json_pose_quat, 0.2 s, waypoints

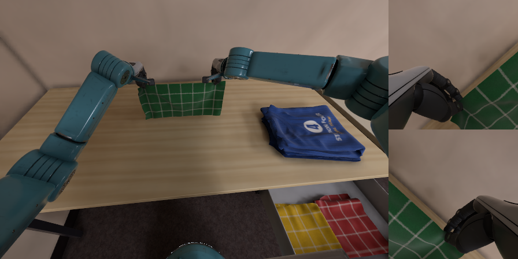R 692 -149 1005, 35 0 -94, 94 0 35, 0, tips 15 43 122, 23 54 124, 4 54 124. L 695 144 1005, 35 0 -94, -94 0 -35, 0, tips 17 -44 123, 24 -55 125, 4 -53 123. Base. Head -6 49. Camera 158 -8 1329, 66 -7 -75, -10 -99 0
{"right": {"position": [0.692, -0.149, 1.005], "rotation": [0.125, 0.697, 0.695, 0.124], "gripper": 0.000, "thumb": [0.015, 0.043, 0.122], "index": [0.023, 0.054, 0.124], "middle": [0.004, 0.054, 0.124]}, "left": {"position": [0.695, 0.144, 1.005], "rotation": [0.124, -0.695, 0.698, -0.124], "gripper": 0.000, "thumb": [0.017, -0.044, 0.123], "index": [0.024, -0.055, 0.125], "middle": [0.004, -0.053, 0.123]}, "base": [0.000, 0.000, 0.000], "head": [-0.100, 0.849]}

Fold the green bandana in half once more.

{"right": {"position": [0.699, -0.150, 0.988], "rotation": [0.132, 0.696, 0.694, 0.130], "thumb": [0.018, 0.064, 0.113], "index": [0.020, 0.039, 0.118], "middle": [0.005, 0.048, 0.121]}, "left": {"position": [0.701, 0.143, 0.987], "rotation": [0.129, -0.694, 0.697, -0.131], "thumb": [0.018, -0.065, 0.112], "index": [0.020, -0.040, 0.118], "middle": [0.005, -0.050, 0.121]}}
